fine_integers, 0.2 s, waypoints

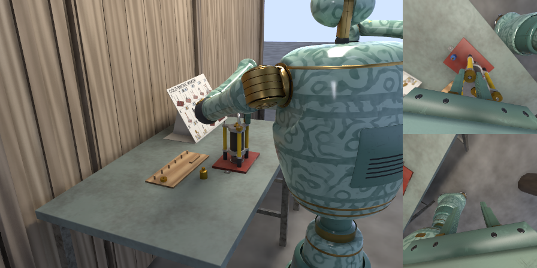R 421 -327 334, -1 0 -100, 17 -99 0, 48. L 489 94 188, 1 1 -100, -98 21 0, 25. Base. Camera -775 661 654, 90 -26 -36, -29 -96 -4
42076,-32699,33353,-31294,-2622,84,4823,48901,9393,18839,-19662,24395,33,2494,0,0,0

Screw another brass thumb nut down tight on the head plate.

42083,-32720,33328,-31292,-2622,87,4823,48907,9328,18894,-19631,24429,28,0,21,-13,-3
